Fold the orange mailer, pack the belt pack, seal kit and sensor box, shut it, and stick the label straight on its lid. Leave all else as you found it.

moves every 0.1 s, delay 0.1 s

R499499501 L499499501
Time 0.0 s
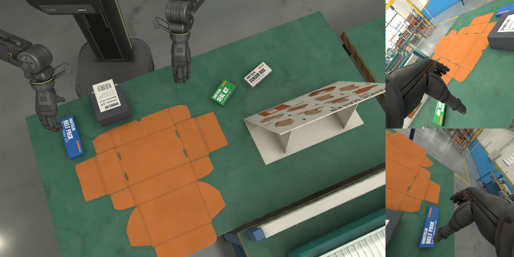C572 R394732336500600500502500400081t513490603i518589604m503590605r489590602l476588586e325679393 L486741383500600500498500600081t513510603i518411604m503410605r489410602l476412586e509725472

R499498501 L499497501
R499493501e501495500 L499493501e500494499
R499487501e501488500 L499486501e500487500
R499479501e501480500 L499479501e500479500
R499472501e501475500 L499472501e500474499
R499466501e501472500 L499466501e500471497
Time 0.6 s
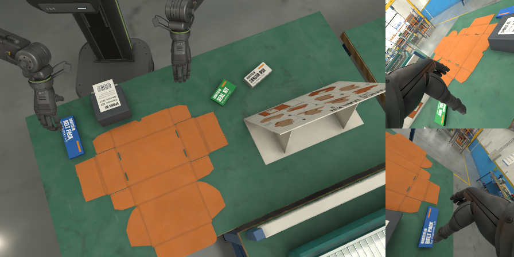C572 R394728336500600500502500400081t513490603i518589604m503590605r489590602l476588586e325676393 L486738383500600500498500600081t513510603i518411604m503410605r489410602l476412586e509722472

R499465501e501471500 L499465501e500470497
R499467501e501471500 L499467501e500470498
R499469501e501471500 L499469501e500470499
R499471501e501472499 L499471501e500471500
R499470501e501471500 L499469501e500470500
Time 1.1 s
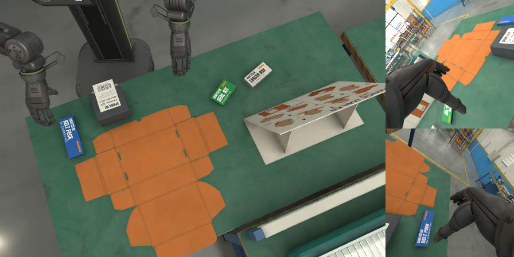C572 R394716336500600500502500400081t513490603i518589604m503590605r489590602l476588586e325665393 L486725383500600500498500600081t513510603i518411604m503410605r489410602l476412586e510711471

R499471502e501472499 L499470501e500471500
R498471502e501471500 L498470501e500470500
R498471501e501472499 L498471501e500471500
R498470501e501471500 L499470501e500470499
R499470501e501472499 L499470501e500471500
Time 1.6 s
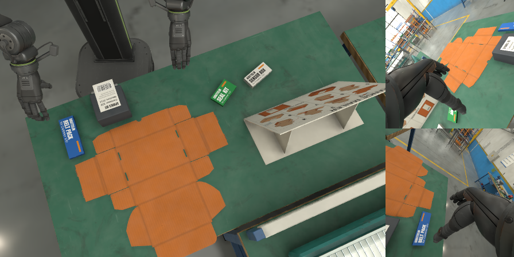C572 R394705336500600500502500400081t513490603i518589604m503590605r489590602l476588586e325653393 L486714383500600500498500600081t513510603i518411604m503410605r489410602l476412586e510699471

R499470501e501471499 L499469501e500470500
R499469501e501471499 L499469501e500469500
R499470501e501471499 L499470501e500469500
R499473501e501471499 L499473501e500470501
R499479502e501475499 L499478501e500474502
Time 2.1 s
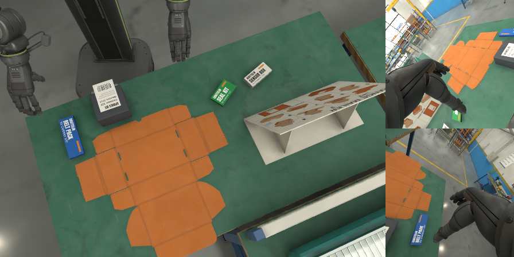C572 R394693336500600500502500400081t513490603i518589604m503590605r489590602l476588586e325642393 L486703383500600500498500600081t513510603i518411604m503410605r489410602l476412586e510688471

R499486502 Le500481503
L499493502
hold
hold
hold
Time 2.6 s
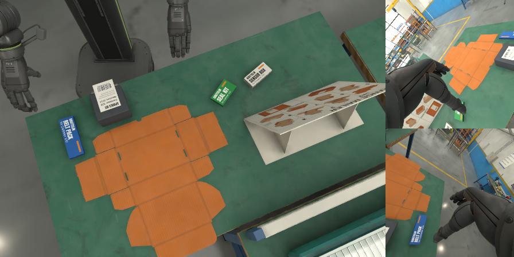C572 R394688336500600500502500400081t513490603i518589604m503590605r489590602l476588586e325635393 L486698383500600500498500600081t513510603i518411604m503410605r489410602l476412586e509681472

B501501501
B507503507
B518508518
B529514530
B538520539
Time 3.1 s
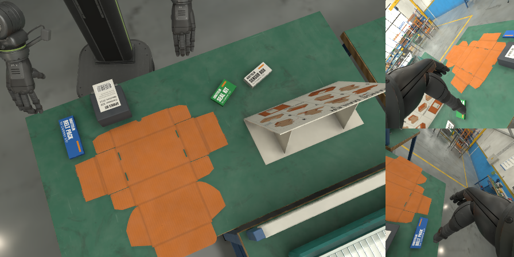C572 R401687334500600500505500400081t513490603i518589604m503590605r489590602l476588586e329635388 L491697383500600500495500600081t513510603i518411604m503410605r489410602l476412586e511681472

B545524546
B550527552
B553528555
B553528555
B550526552
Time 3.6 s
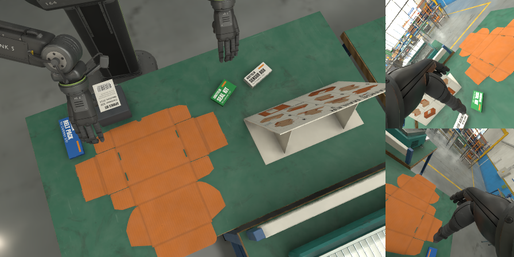C572 R443688314500600500523500403081t513490603i518589604m503590605r489590602l476588586e359635358 L522698379500600500477500597081t513510603i518411604m503410605r489410602l476412586e524681471

B545524547
B538520540
B529515531
B519509520
L495497502
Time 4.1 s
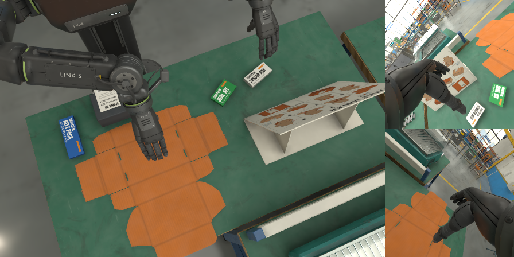C572 R478688305499600500537500407081t513490603i518589604m503590605r489590602l476588586e391635334 L548698381499600500463500593081t513510603i518411604m503410605r489410602l476412586e536681473

hold
hold
hold
hold
hold
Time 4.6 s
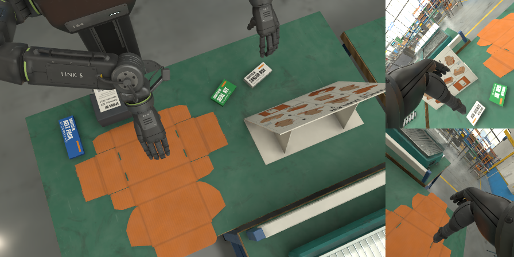C572 R478688305500600500538500407081t513490603i518589604m503590605r489590602l476588586e393635333 L547697382500600500462500593081t513510603i518411604m503410605r489410602l476412586e537681473

hold
hold
hold
R498500502500499500500 L498499501
R501505503502497501500
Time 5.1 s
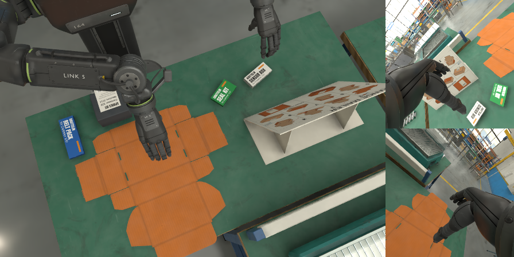C572 R479688305500600500538500407081t513490603i518589604m503590605r489590602l476588586e394635333 L548697382500600500462500593081t513510603i518411604m503410605r489410602l476412586e537681473

R503513507504492502500e500515492
R504521512507485502500e498527485
R503530517509478502500e494541478
R502537520511471501500e491555474
R500542520511466500500e487566474
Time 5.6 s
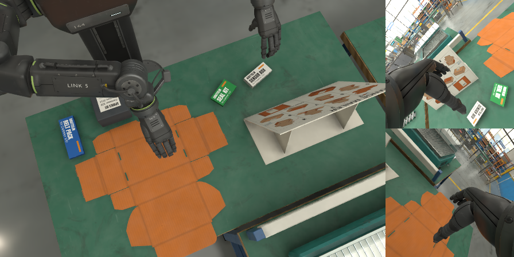C572 R480693308497600506549507413081t513490603i518589604m503590605r489590602l476588586e393641329 L548698382500600500462500593081t513510603i518411604m503410605r489410602l476412586e537681473

R497544518511463497500e483577476
R492545513509462494500e477587481 Le500500500
R485546505506463491500e472594488
R476548497503466488500e465597497
R468551488499470487500e461593506
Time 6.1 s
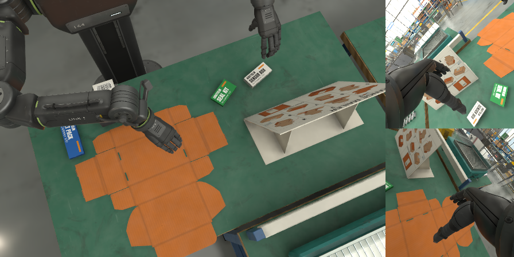C572 R479712315495598517587513452081t513490603i518589604m503590605r489590602l476588586e386670320 L548697381500600500462500593081t513510603i518411604m503410605r489410602l476412586e537681473

R460554481496474488500e458590516
R453555477493479489500e457581523
R448555476490483492500e458571528
R447552477489488494500e459559530
R449547480489491497500e464547529
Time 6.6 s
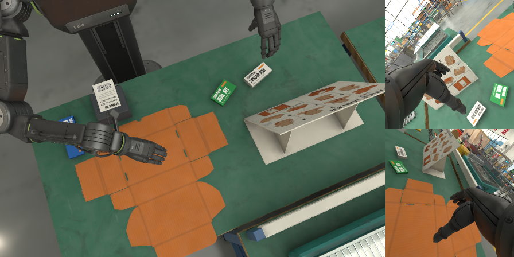C572 R464732307506599511598496481081t513490603i518589604m503590605r489590602l476588586e370704325 L548697381500600500462500593081t513510603i518411604m503410605r489410602l476412586e537681473

R455539485490493499500e470536526
R464530489492495500500e478525520
R476519494e486515514
R486510497497498501500
hold
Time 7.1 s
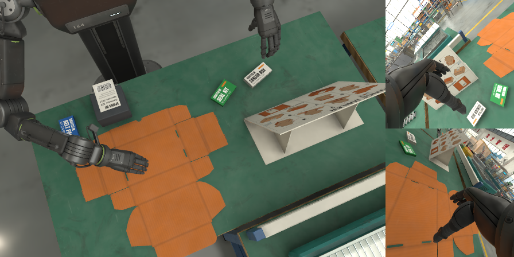C572 R449745301507600500599493490081t513490603i518589604m503590605r489590602l476588586e359718334 L548697381500600500462500593081t513510603i518411604m503410605r489410602l476412586e537681473

R497501500
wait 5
R498498501
hold
hold
hold
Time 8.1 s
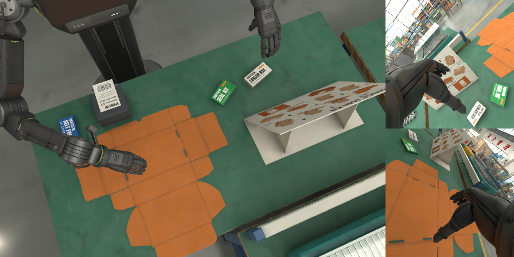C572 R448746301506600500599494491081t513490603i518589604m503590605r489590602l476588586e358719335 L548697381500600500462500593081t513510603i518411604m503410605r489410602l476412586e537681473

hold
L499500501
L500503502
L501509504501498500500
L503516506502497500500e497509504
L504525508503496501500e496514504
L504533509503496501500e494520505
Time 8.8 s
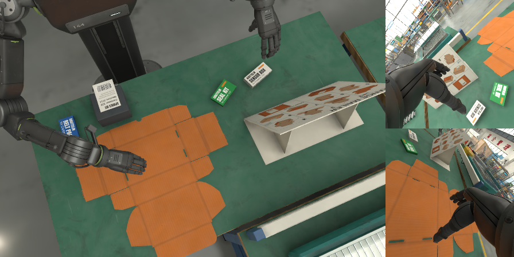C572 R448746301506600500599494491081t513490603i518589604m503590605r489590602l476588586e358718335 L548700382500600501461499592081t513510603i518411604m503410605r489410602l476412586e536682474

L502542509504496502500e493526504
L498549508504497503500e491531504
L491556505504498504500e489537502
L483561500503500504500e487542498
L473565494503503505500e486546493
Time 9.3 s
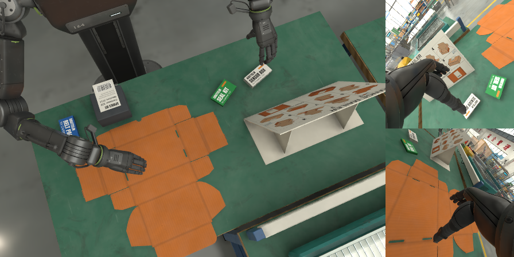C572 R448746301506600500599494491081t513490603i518589604m503590605r489590602l476588586e358719335 L549716385496600506457493590081t513510603i518411604m503410605r489410602l476412586e533692476

R499500501 L461566486502506506500e485550487
L449565477501509506500e485552480
L436560468499512506500e484554473
L424552460497515505500e483553465
L414543455495519504500e483551458
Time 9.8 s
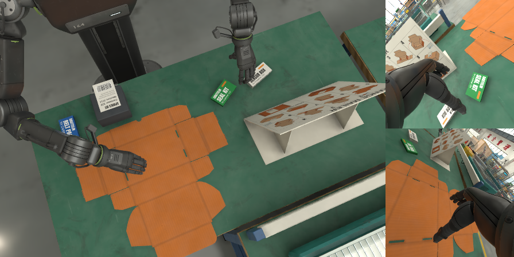C572 R448746301506600500599494491081t513490603i518589604m503590605r489590602l476588586e358719335 L535742380490599509464488593081t513510603i518411604m503410605r489410602l476412586e528711471

L406532452493522503500e483547453
L401521451491524502500e483541448
L399510454490525501500e483535446
L399501459489526500500e484528445
L402494466488526498500e485522446
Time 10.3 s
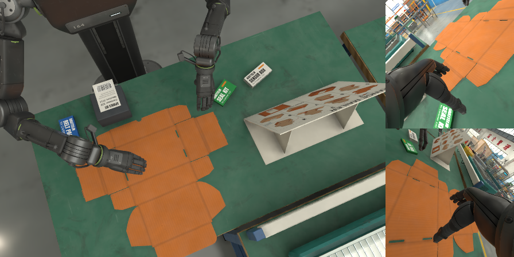C572 R448746301506600500599494491081t513490603i518589604m503590605r489590602l476588586e358719335 L501755361488599505491494599081t513510603i518411604m503410605r489410602l476412586e521729453

L409490474487525497500e487516449
L418488481488523497500e489512453
L429487488489521497500e490508458
L440488493490518497500e492504464
L453489496492515497500e494502472
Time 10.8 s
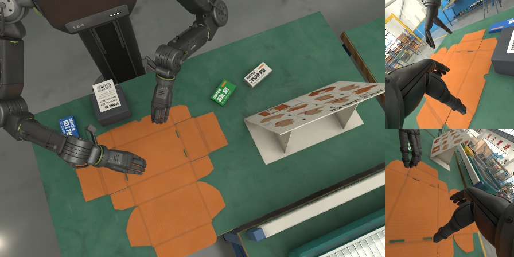C572 R448746301507600500599493491081t513490603i518589604m503590605r489590602l476588586e358719335 L467752350492599493523509597081t513510603i518411604m503410605r489410602l476412586e516735433

L466492499494511498500e495500479
L479495500496507499500e497500487
L489497501e499500493
Le500500497
hold
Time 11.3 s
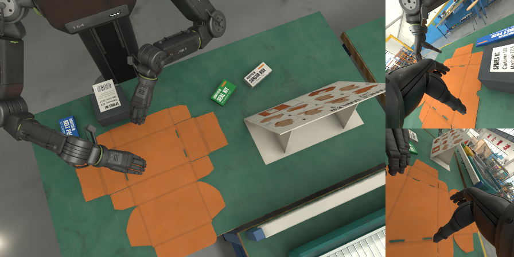C572 R448746301507600500599493491081t513490603i518589604m503590605r489590602l476588586e358719335 L453749348494599486537515591081t513510603i518411604m503410605r489410602l476412586e515736425

hold
hold
hold
hold
L500500502
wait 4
Li499500500m500508500r500503501
Li497500500m500529494r500520500l501510505
Li496500500m501546476r501549484l504536503
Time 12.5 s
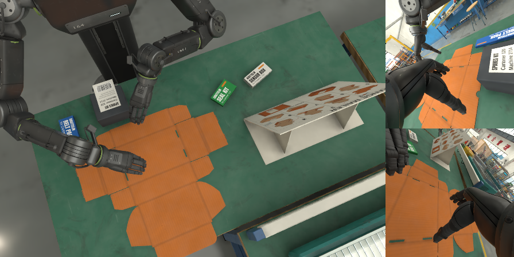C572 R448746301507600500599493491081t513490603i518589604m503590605r489590602l476588586e358719335 L453749348494599485538516591081t513510603i518411604m503412605r489410602l476412586e515736425

Li496500500m502541464r502550462l506553484
Lm503522468r502531458l504541461
Ll502517463
Lm500503493
Lm500500496r500500495
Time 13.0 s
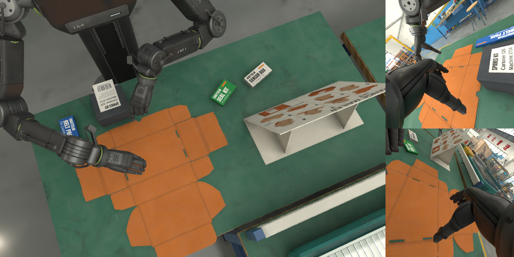C572 R448746301507600500599493491081t513490603i518589604m503590605r489590602l476588586e358719335 L453749348494599485538516591060t513511603i513412604m505463567r491467561l482468556e515736425

R501503501t500501500r500498500l500499501 L499503501t500497501i500504501l500500498
R506514502500498500500t500507502i500496501m500498500 L499516501499500499500t500496501m500499498
R513528502500496501500t500503501i500497501m500497500r500497500l500498501 L499531502498500499500t500493501i500506499r500500499
R519543503500493502500t500503501i500496501m500495500r500496500l500497501 L499547503496500498500t500491497i500508491
R523553504500492503500t500508501i500496501m500499500r500494500l500496502 L499556503495500498500t500489491i500508489
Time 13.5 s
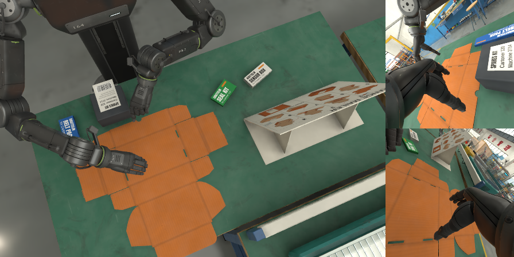C572 R449749301507600500599494492081t513494605i518586605m503588605r490588602l476586587e359720335 L453753348494599485538516591052t513506604i513419606m505463563r492467556l482467550e514737427

R524555504499492503500t500500499i500499500m500499500r500499500l500499501 L499557504t500488487i500509487
R522553504499492503500t500502500i500497500m500495500r500497500 L499550504496500498500t500491489i500503494
R517543503t500506501i500496501m500496500l500498501 L499534503t499496494i500503496
R511534503499496502500t500501500i500501500m500499500r500499500l501500500 Lt500499499i500500499
R505527502t500501500i500501500m500499500r500499500l500498501 Lt500496501i501506498m500500499r500499498l501500499
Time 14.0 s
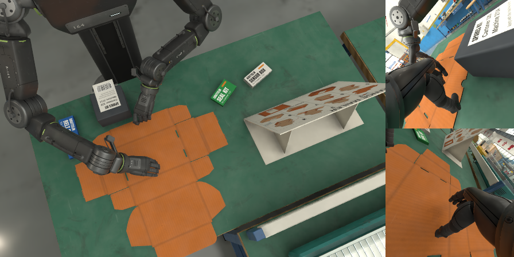C572 R457768302503600500600497502073t513497605i518582606m503583605r490583602l476584588e371725338 L453771349496598480538520590031t513490592i513431592m505463562r492467556l482467550e511739436

R502522502t500511500i500495500m500496500 Lt500499500i500501500m500501500r500500499l501500500
R500514501t501523500i500487501m500493500 Lt500500499
Rt500497499i500501499m500499500 Lr500500501
Rt500496499i500505499m500502500
R500507500t500494499i500506499 Lm500499500
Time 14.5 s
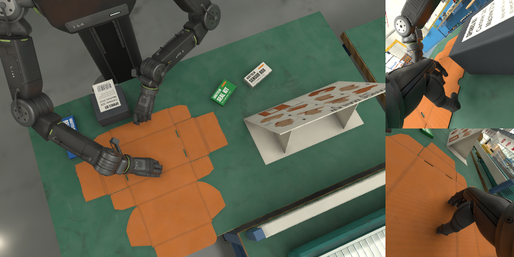C572 R459776302501600500600499504061t512503605i518575607m503578605r490581602l476582589e374726339 L452774349497598479538520590028t513489591i513433591m505464562r492466555l483467550e510740437

Rt501494499m500503500
Rm500505501
Ri500499500m499506501
Rt500495500i500499500m499507501
L499499499
Rt500494500m499507501
